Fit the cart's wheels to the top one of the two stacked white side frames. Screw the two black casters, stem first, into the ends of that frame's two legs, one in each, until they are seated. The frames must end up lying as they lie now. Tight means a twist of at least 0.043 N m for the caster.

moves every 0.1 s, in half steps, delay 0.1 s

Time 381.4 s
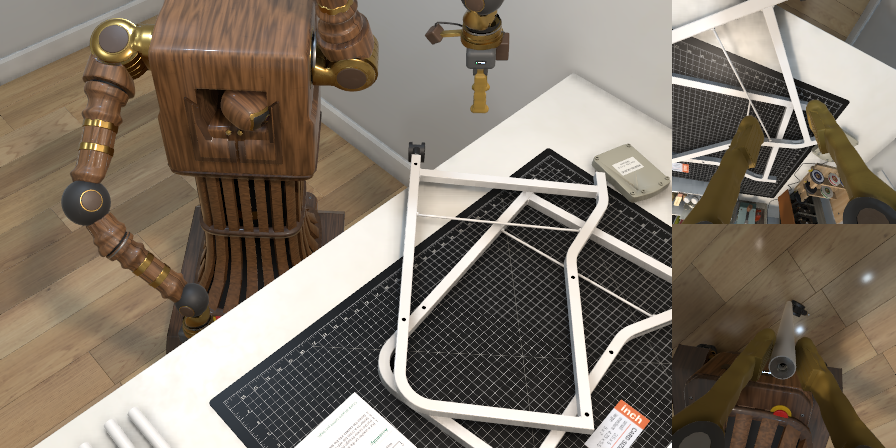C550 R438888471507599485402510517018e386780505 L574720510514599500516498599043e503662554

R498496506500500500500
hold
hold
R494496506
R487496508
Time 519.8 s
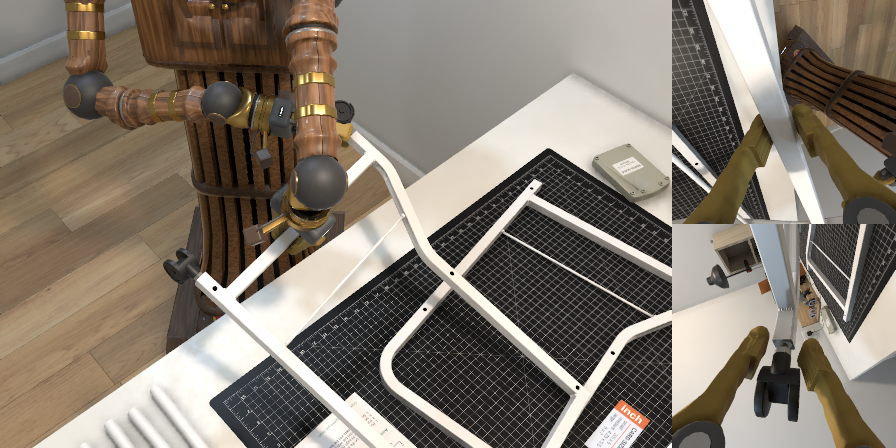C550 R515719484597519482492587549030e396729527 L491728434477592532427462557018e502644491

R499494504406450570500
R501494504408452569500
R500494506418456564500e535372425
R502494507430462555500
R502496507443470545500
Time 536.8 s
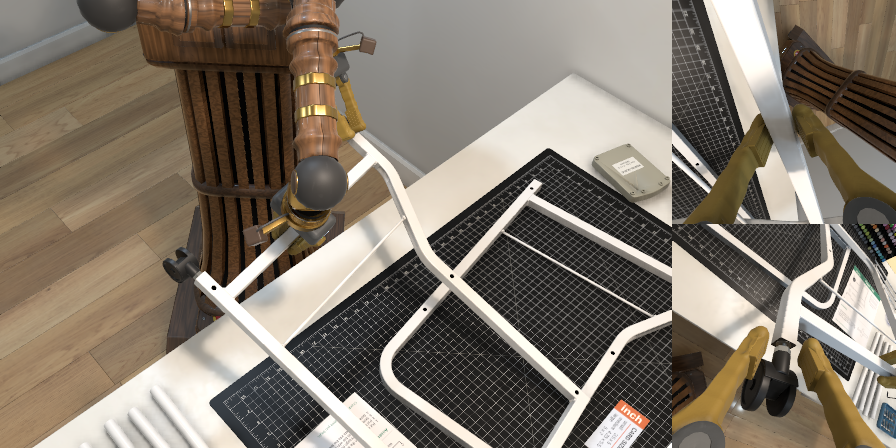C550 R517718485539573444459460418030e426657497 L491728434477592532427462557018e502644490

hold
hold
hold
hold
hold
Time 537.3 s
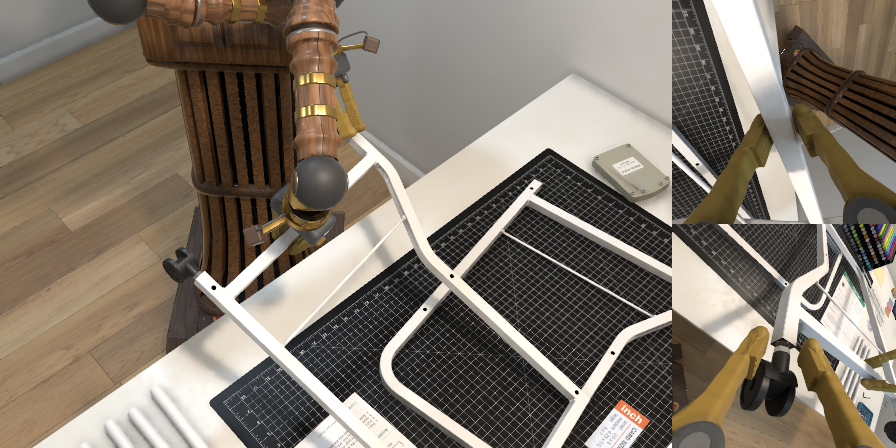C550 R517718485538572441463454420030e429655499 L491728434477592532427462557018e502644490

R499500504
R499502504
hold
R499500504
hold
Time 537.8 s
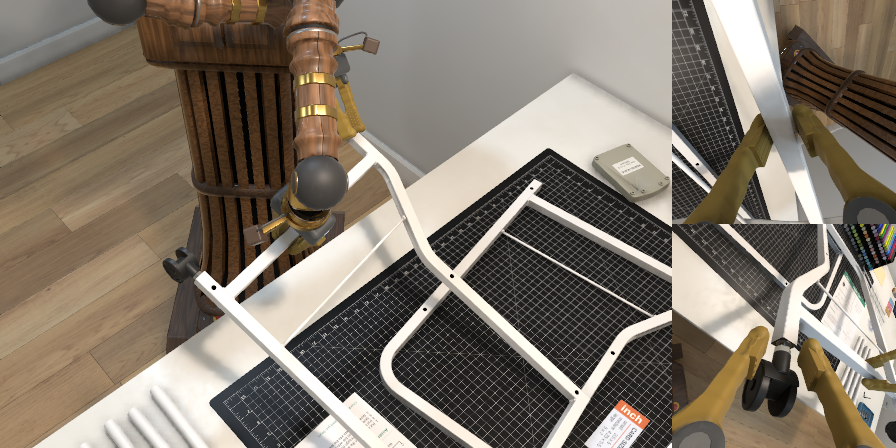C550 R517719485538572441463454420030e429655499 L491728434477592532427462557018e502644490

hold
hold
R501498503497500501492
R504498501497500501479
R502498501
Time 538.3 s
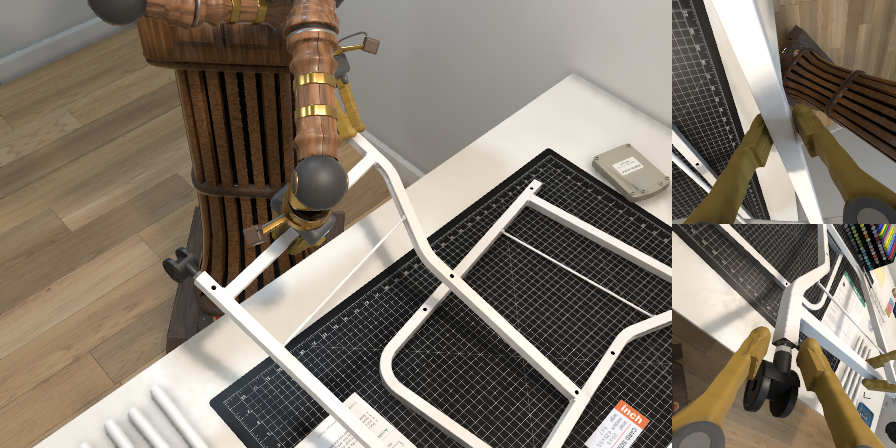C550 R517719485538571441463454420023e429655499 L491728434477592532427462557018e502644490

hold
hold
R499498502505502497500
R501498503525512481500
R500498500550526462494e431560473
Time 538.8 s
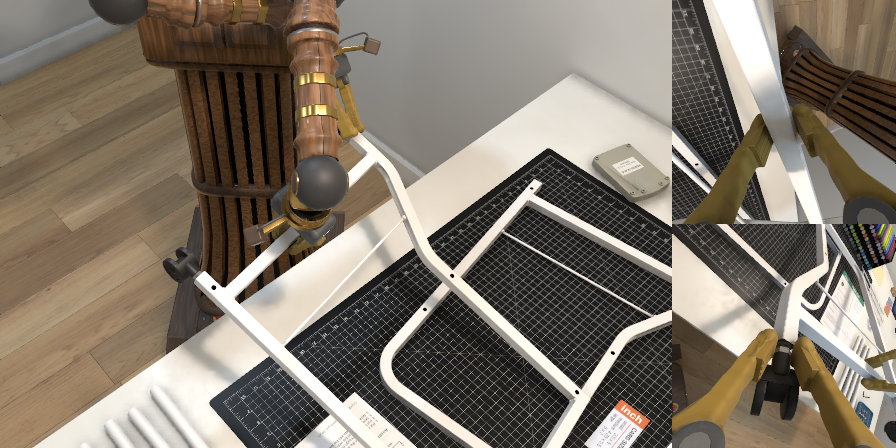C550 R517719484538572441461455420015e430655499 L491728434477592532427462557018e502644490

R496498499567534448500
R497500497573538444500
R496500499575540442500
R498500499573540442500
R497500501573540442500
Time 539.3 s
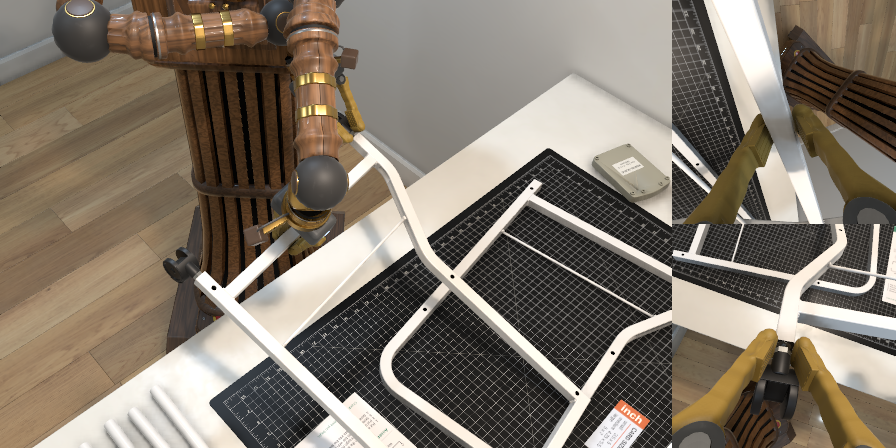C550 R517719484556577469434518427015e415669494 L491728434477592532427462557018e502644490

R496502501573540442500
R497502503573540444500
R497502503573540444500
R498504506573540444500e454612546
R498504506573540444500
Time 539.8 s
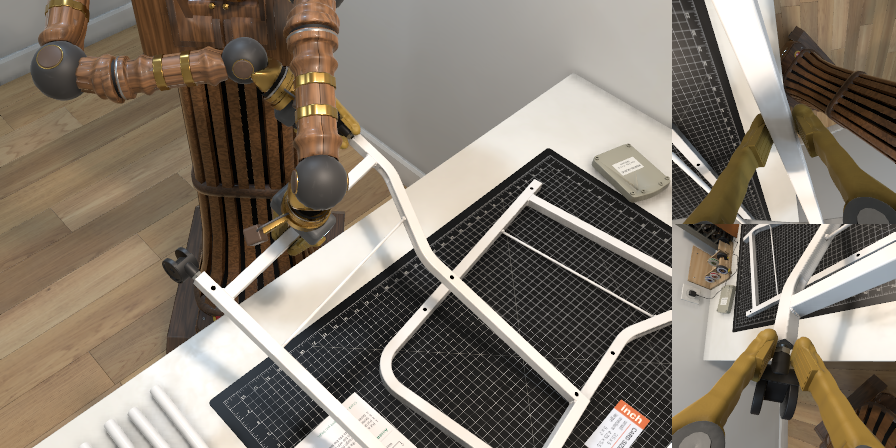C550 R516719483580558487441577475015e399691498 L491727434477592531427462558018e502644490

R499504508573540444500
R499504508575538444500
R501504511575538444500
R501504511575538444500
R503504511573540444500
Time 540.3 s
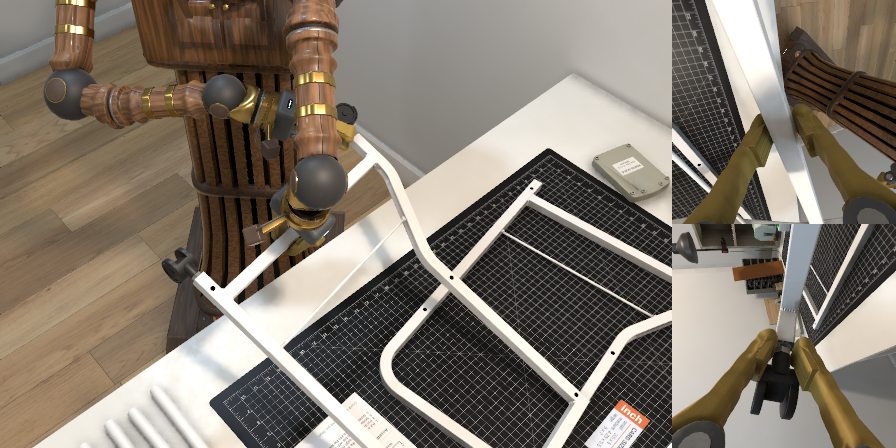C550 R516720483595526485482591538015e393717514 L491727434477592531428463558018e502644491

R503504511573538444500
R503504509573538444500
R503502509570536447515
R502502507550526464500
R502500507525512481500
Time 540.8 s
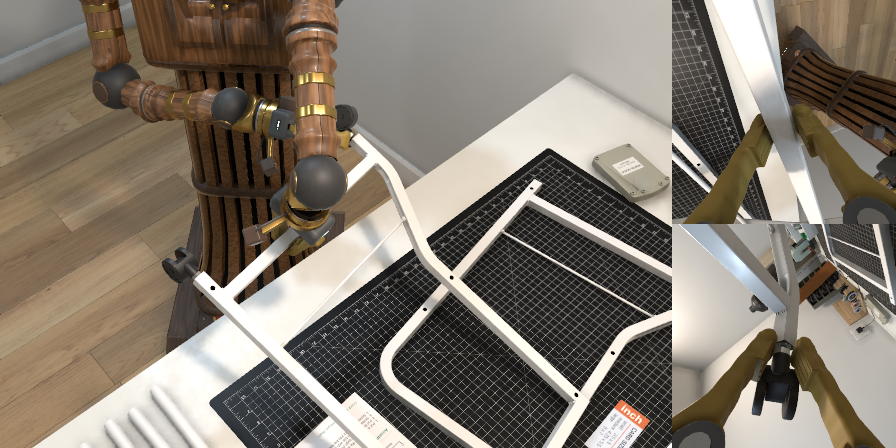C550 R516721483593499462532553578021e403739545 L491728434477592531428462558018e502644491

R501496504506504494500
R501496504495498503500
R502494507467482525500
R502492507438466549500e428432340
R499494504416454565500e419394303
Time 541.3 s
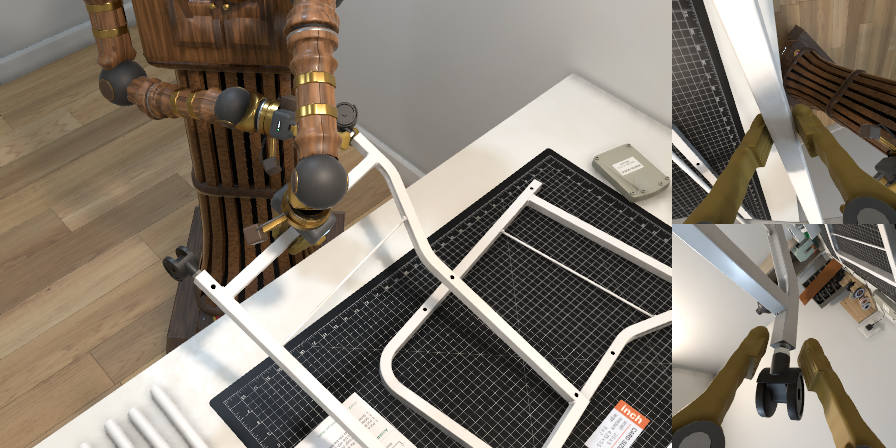C550 R516721484594500465529558576030e405740549 L491727434477592532428462558018e502644491

R499494504408450571500
R500494506407450573500 L503502522504498501500
R500494506407450573500 L505500523
R500494506406450575500
R501494504406450575500
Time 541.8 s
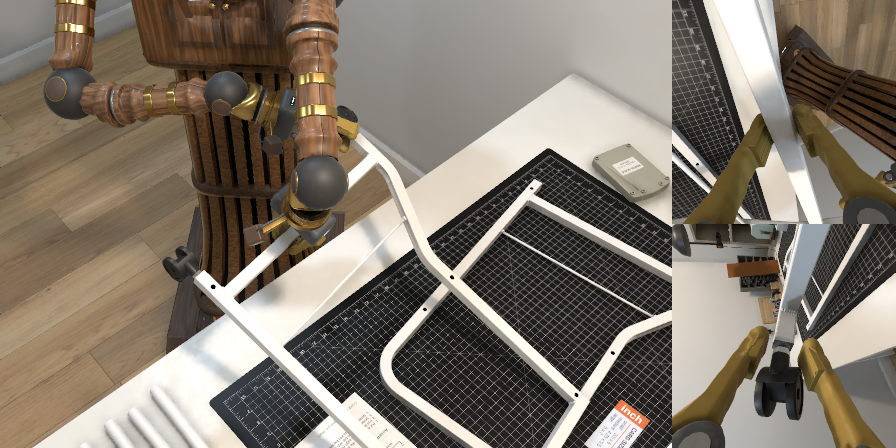C550 R516720483592536487467592519030e394716513 L491728434477592532428462558018e502644490

R502494507406450575500
R502494507409450574500
R502494507409450574500
R502496507409452574500
R501496509407452573500
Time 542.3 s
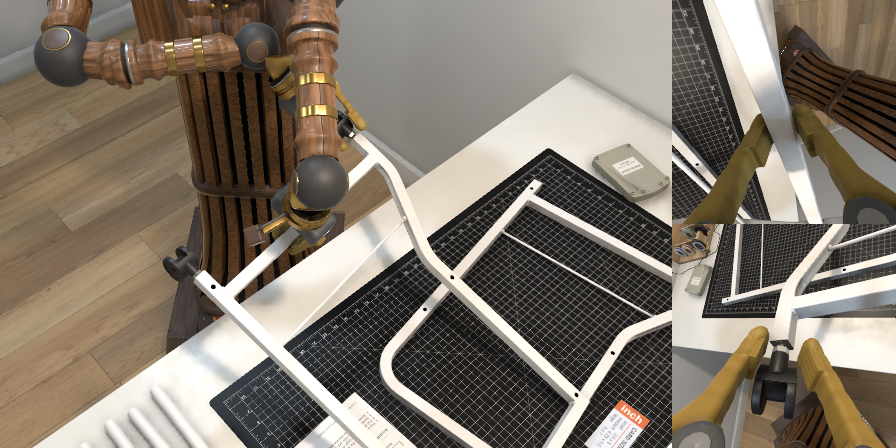C550 R517719483567571478432546443030e404682495 L491728434477592532428462557018e502644490

R503496509407452573500e592398507
R503498509409452574500e591410519
R503500509415454569500e584438525
R502498507440468548500e553468519
hold
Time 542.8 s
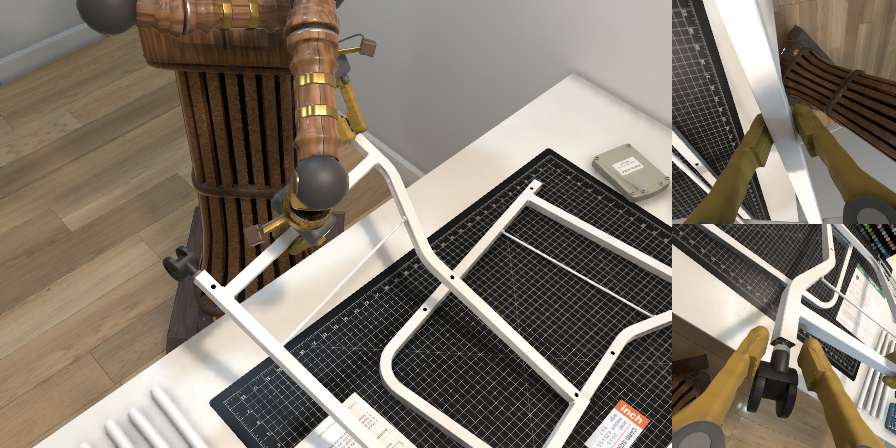C550 R518719484539573445458461418030e426658497 L491728434477592532428462558018e502645491

hold
hold
hold
L503500518
Re484536491
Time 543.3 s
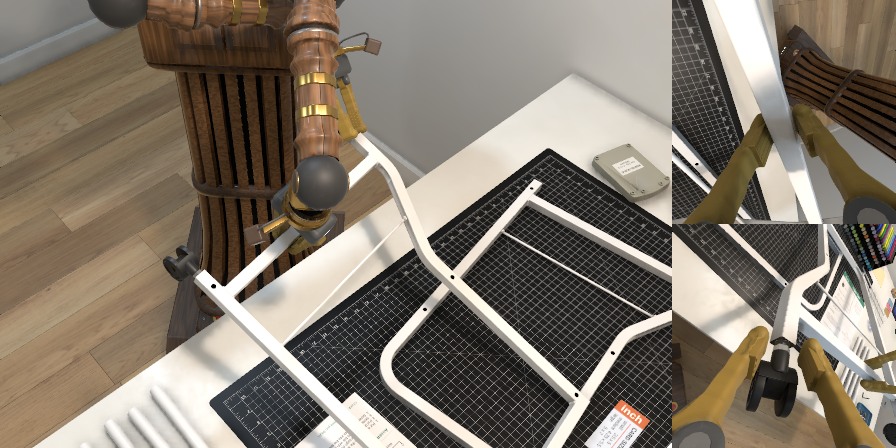C550 R518719484537572441463453420030e430657499 L491728434477592532428462557018e502645491

Re476556488
Re474576489 Le517556487
R499502504498500499500e477580493
R501498504498502499492e484566497
R503500505e492542499
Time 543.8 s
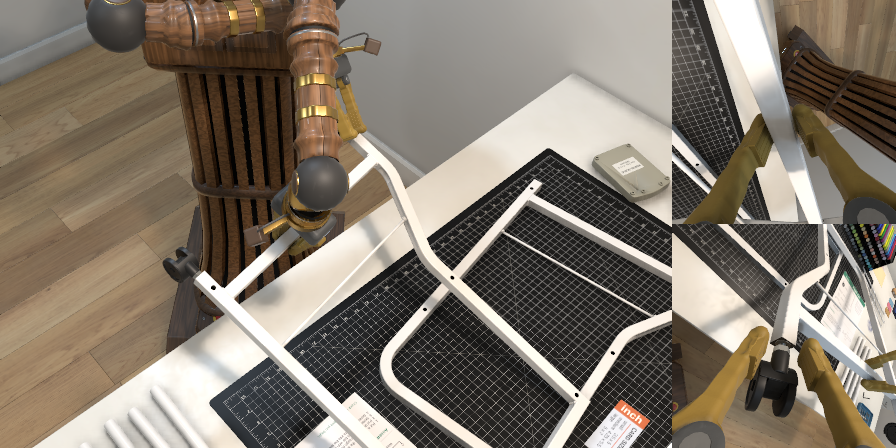C550 R518719484537571441463453420030e427667497 L491728434477592532427462557018e502645491

R505498504498504499482e492522499
hold
hold
L502500520
Re485498495
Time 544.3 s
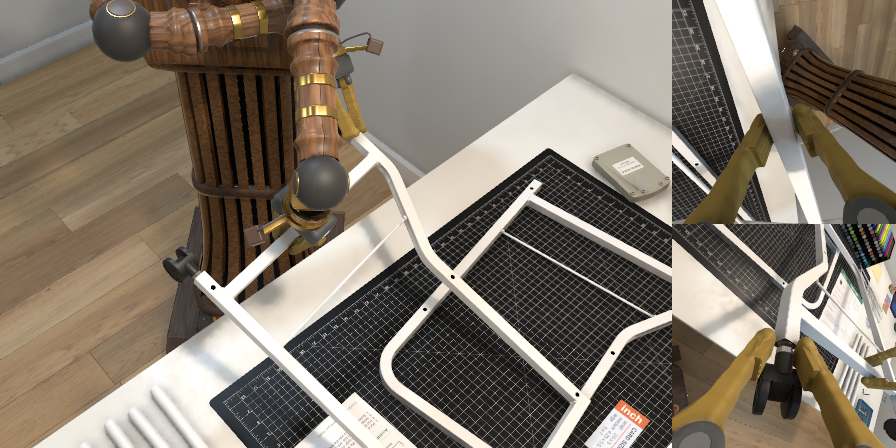C550 R518719484536571439460453421019e428672498 L491728434477592532428462557018e502645491

R501500504502496501500e485480493
Re489464494
R501498504511502493500e484468491
R501496503533516475494
R499500502556528457500
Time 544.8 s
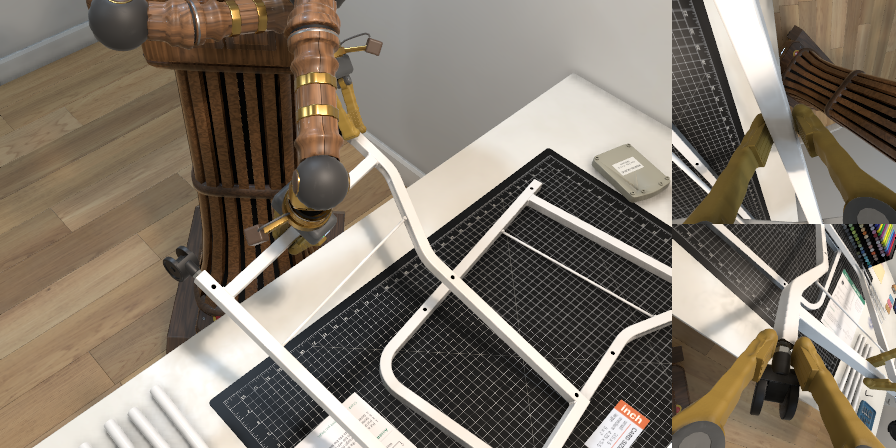C550 R518719484537572442459457420015e428666498 L491727434477592532428462557018e503645490

R498496499570536445500
R496500499573540442500 L501500517502498501500
R498500499573540442500
R498500499572540441500
R498500499572540441500
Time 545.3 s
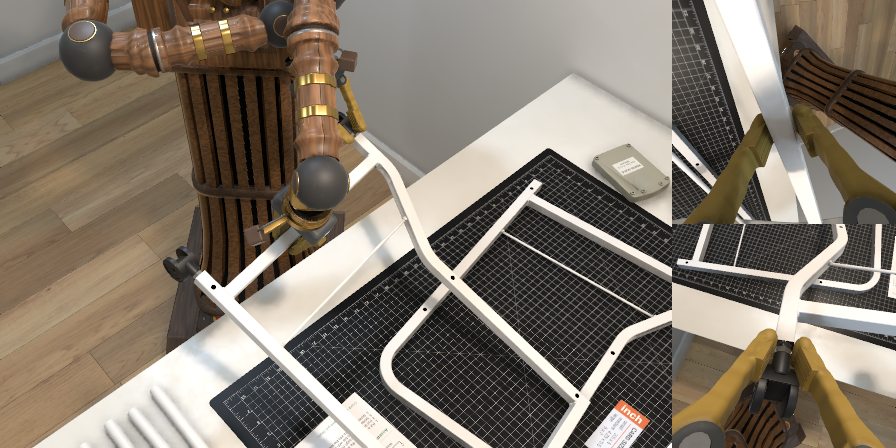C550 R518719483557576470433523430015e414679495 L491728434477592532428462557018e502645491

R497502501571540443500
R497502501573540444500
R497504503573540444500e454606550
R498504506573540444500
R498504506573540444500
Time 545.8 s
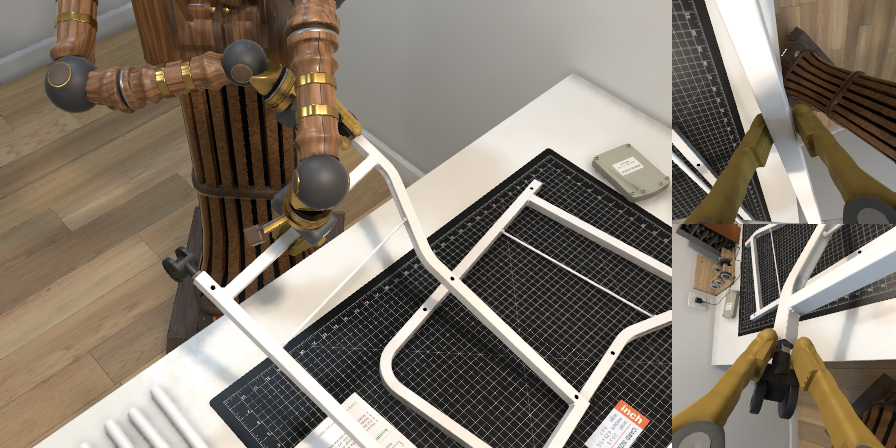C550 R517719483582556487442579481015e401702501 L491727434476592531428462558018e502645491

R499506508573538444500
R501504509573538444500 L503500524
R501504509571538443500
R503504509573540444500e521588604
R501506509575540444500e536582615
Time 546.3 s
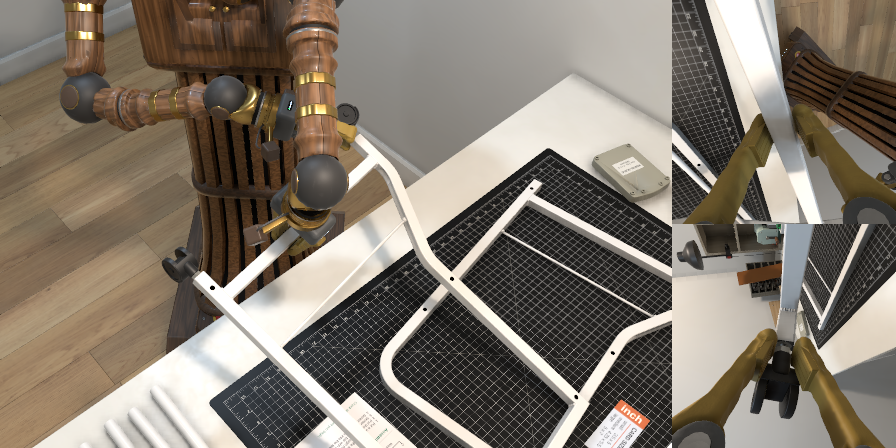C550 R517720483596523483486590542015e397725520 L491727434477592531428462558018e502645491

R503504509573538444500e551570622
R503504509573538444500e563554623
R502504507564534451515e564536607
R502502507540522469500
hold
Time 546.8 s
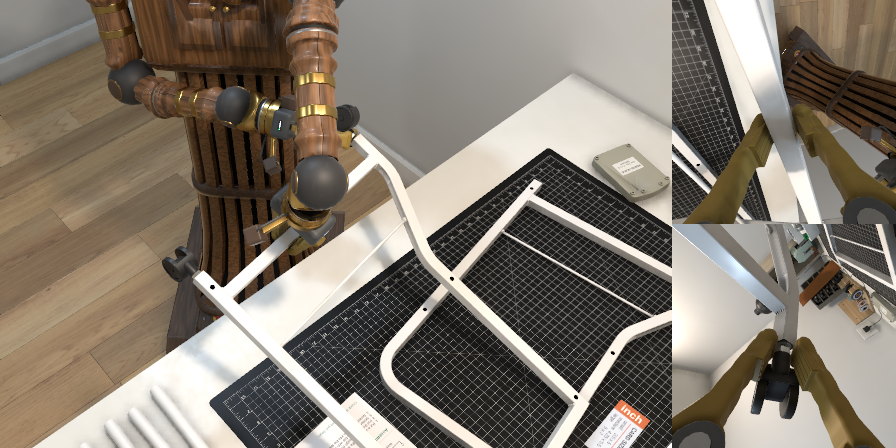C550 R517721483592498460535550579018e409742552 L491728434477592531428462558018e502645491

R502496507503500497500
hold
hold
hold
L504502520504498499500
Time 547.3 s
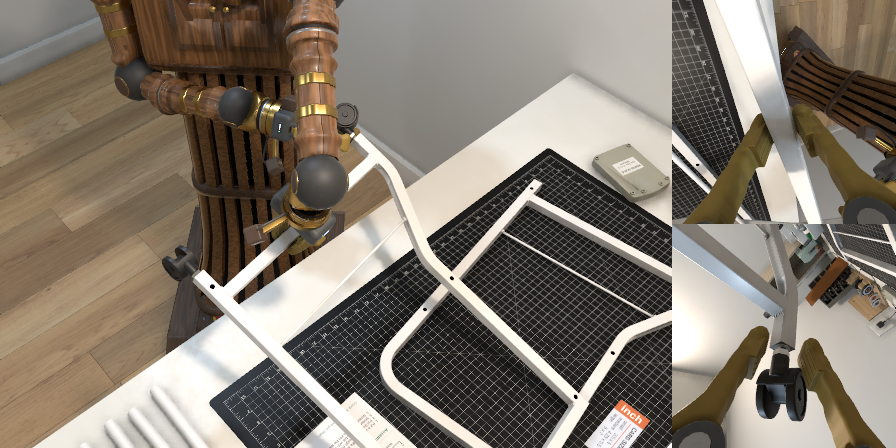C550 R517721483591497459538546580030e411743556 L491727434477592532428462558018e502645491

hold
hold
R501498504
R501496504489494509500
R503494505459480531500
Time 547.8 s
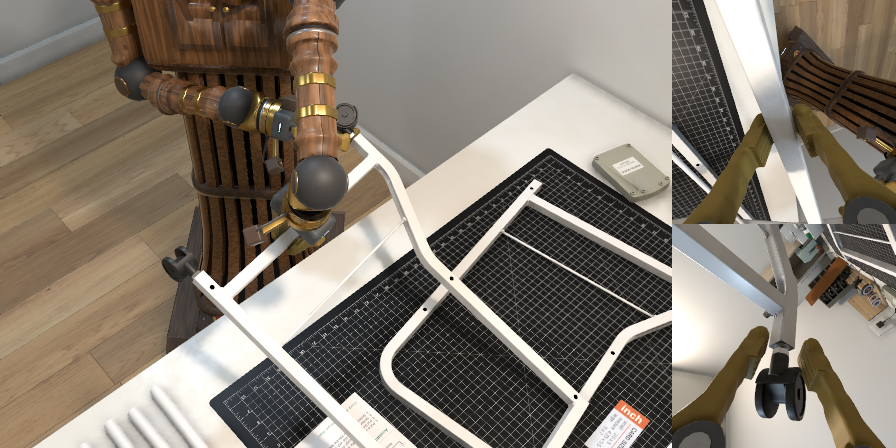C550 R517721483591497460537548580030e411743555 L491727434477592532428462558018e502645491

R503492505430464553500
R499492502413456567500e423412309
R497494501410452572500e438388314
R499494504409450574500
R501492504409450574500
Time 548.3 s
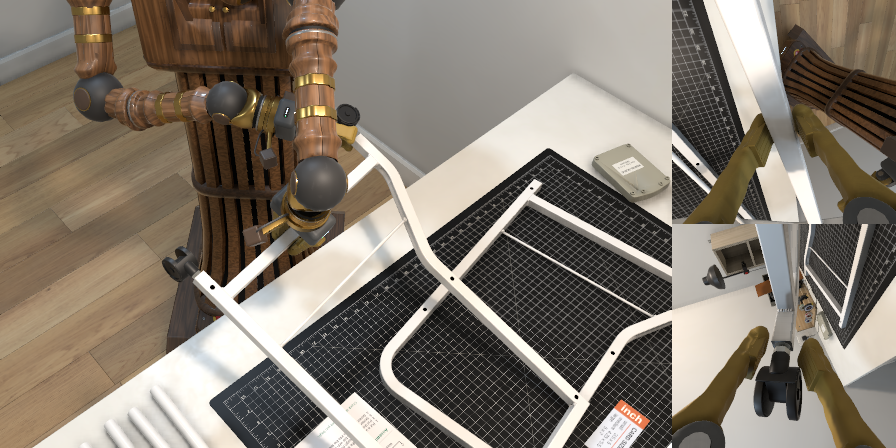C550 R517720483596521481490589545030e399732529 L491728434477592532428462558018e502645491

R500492506409450574500
R500494506413452568500
R502494507425458562500e530384428 L502498520
R502496507440466550500
R502496507452474539500
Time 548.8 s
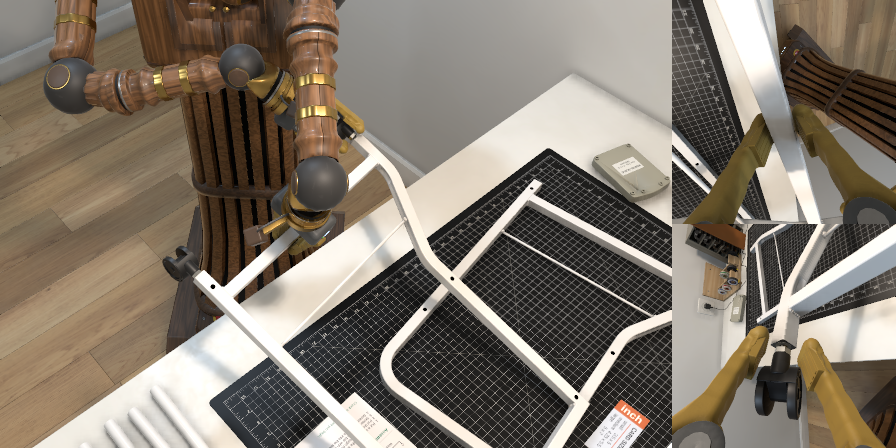C550 R517719483580558486440576474030e400703503 L491728434477592532428462557018e502645491

R502498507454476538500
R502498507443470545500
R504496508435464552500 L503498518
R503496509432464556500
R501498509440470548500
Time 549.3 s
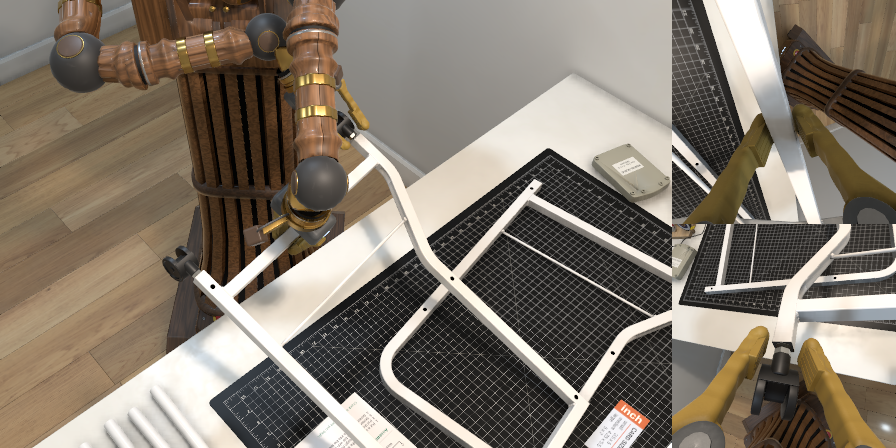C550 R518719483562574473432533434030e409686496 L491728434477592532428462557018e502645491

R500498506457478535500
R501498504474486521500
R501498504486492512500
R501498504489494509500
R500500506489494509500 L502500520502498501500
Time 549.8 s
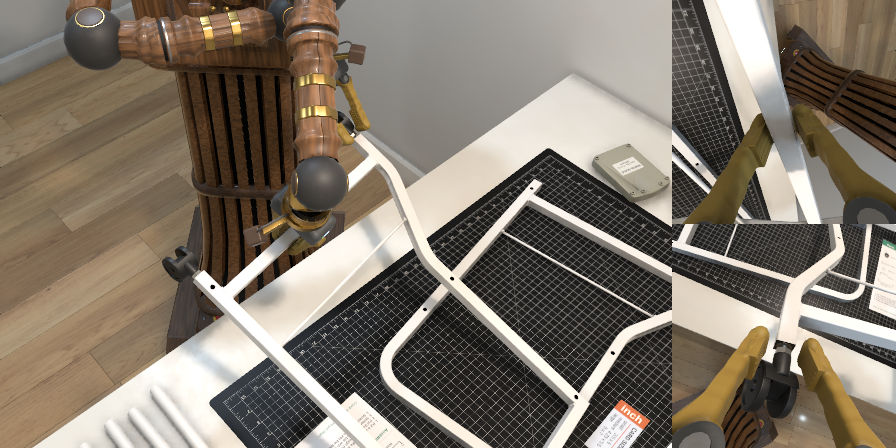C550 R518718483550577460439498421030e418674495 L491728434477592532427462557018e502645491

R500498506486494510500
R500498506483492513500
R500500506474486523500
R502500507454474538500
R502500507446472543500
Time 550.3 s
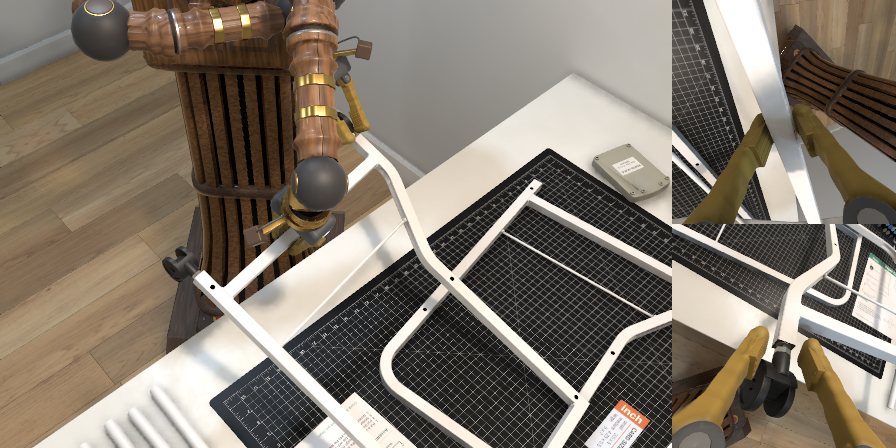C550 R518719484544576452446480418030e421670496 L491728434477592532427462557018e502645491

R502498507460480533500
hold
hold
hold
hold
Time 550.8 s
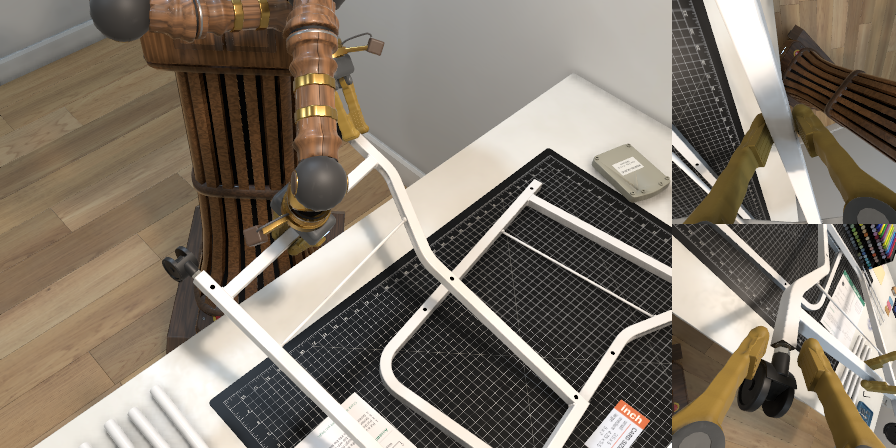C550 R518719484537572441462453420030e429662498 L491728434477592532427462557018e502645491

R499500504521512481497
R497500501541524463500
R496500499558532451500 L503498518
R496500499563534449500e421580485
R498500499563534449500
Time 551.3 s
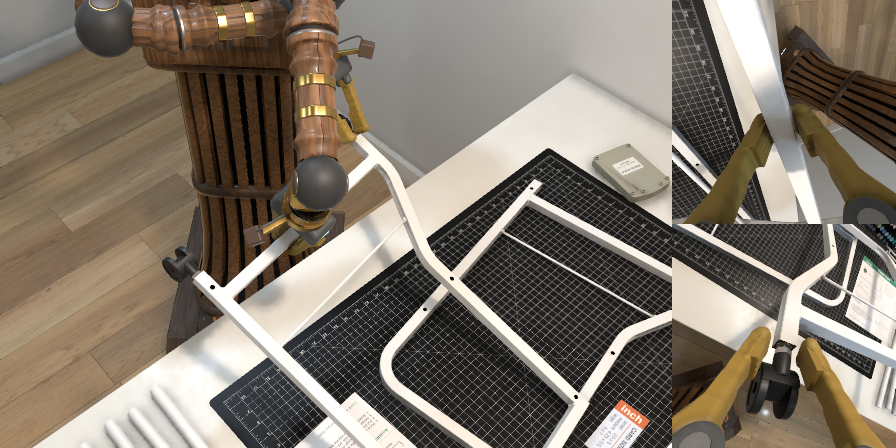C550 R518719484545576454444484419027e423668496 L491728434477592532427462557018e502645491

R497500501560532452495
R497500501540522467500
R498498506520510483487
R500498506
hold
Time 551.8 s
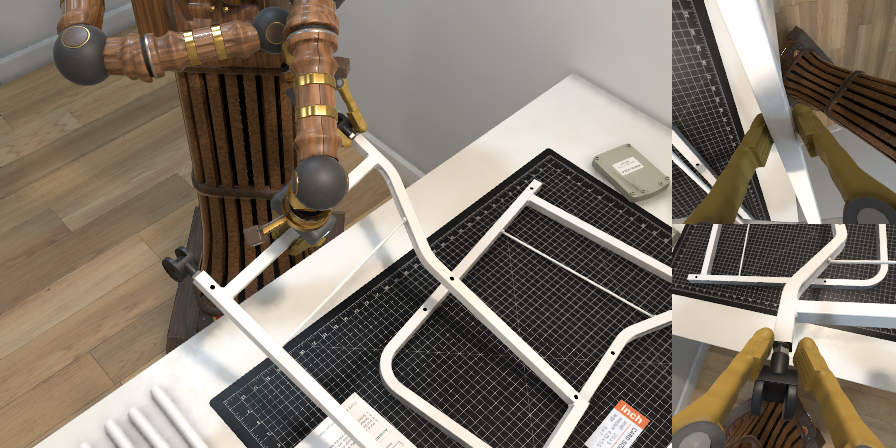C550 R517719483559575470432526432018e412682495 L491727434477592532428462557018e502645491

hold
R502500507503502499500
R502500507522512484495
R500502506545524466500
R498502506560532452500
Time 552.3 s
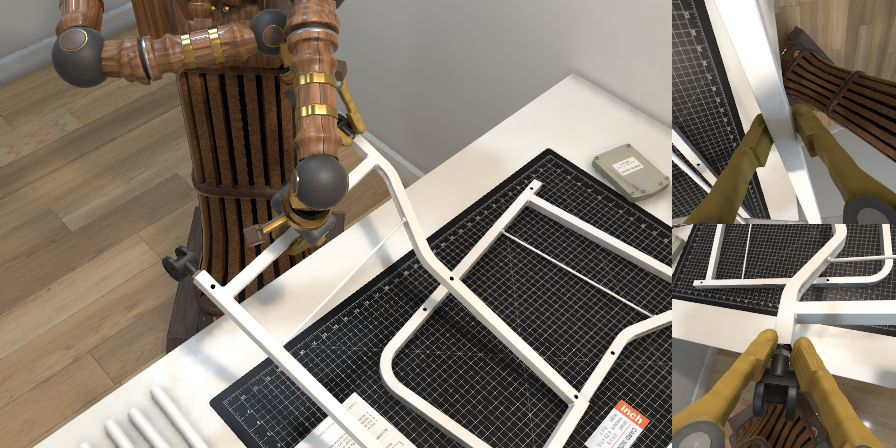C550 R518719483562574473431535437014e410683496 L491727434477592531428462558018e502645491

R498504506565534448500
R499502508566536446500e455602542
R501502511568536446500e462604551 L503500524
R501504511568536446500
R501504511568536446500
